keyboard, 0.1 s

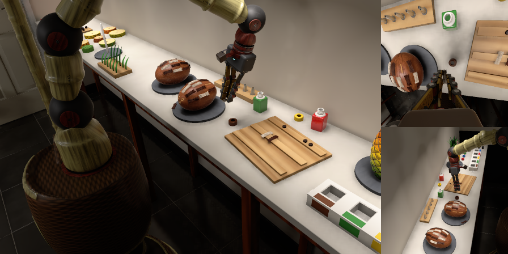R 77 540 985, -26 96 13, 52 25 -81, 11. Base. Camera 1510, -6 55 83, 99 11 0

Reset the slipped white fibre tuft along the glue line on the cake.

> a6 r6 w19 i1 q1 j3 x2
